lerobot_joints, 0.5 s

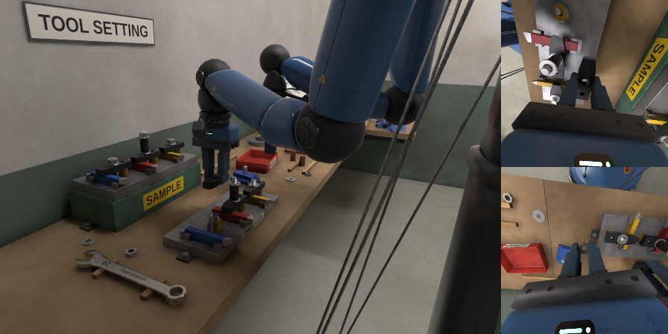R joints -14 -7 121 0 -113 -2, 369 -141 134, 0 0 -100, -29 96 0, 18. L joints -27 6 99 0 -105 -63, 430 36 100, 0 -1 -100, 100 0 0, 27. Torso joints 826. Base. Camera 50 645 375, 41 -85 -33, -90 -44 3
{"right_j1.pos": -14.4, "right_j2.pos": -7.3, "right_j3.pos": 120.6, "right_j4.pos": 0.0, "right_j5.pos": -113.0, "right_j6.pos": -2.2, "right_grip.pos": 19, "left_j1.pos": -27.2, "left_j2.pos": 6.4, "left_j3.pos": 99.0, "left_j4.pos": 0.2, "left_j5.pos": -105.3, "left_j6.pos": -62.6, "left_grip.pos": 29, "t1.pos": 826.4, "forward.pos": 0.0, "left.pos": 0.0, "turn_left.pos": 0.0}

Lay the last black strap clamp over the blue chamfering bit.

{"right_j1.pos": -14.5, "right_j2.pos": -7.3, "right_j3.pos": 120.6, "right_j4.pos": -0.1, "right_j5.pos": -113.1, "right_j6.pos": -2.1, "right_grip.pos": 11, "left_j1.pos": -24.4, "left_j2.pos": 5.8, "left_j3.pos": 101.4, "left_j4.pos": 0.3, "left_j5.pos": -107.0, "left_j6.pos": -65.4, "left_grip.pos": 20, "t1.pos": 826.5, "forward.pos": 0.0, "left.pos": 0.2, "turn_left.pos": 0.0}
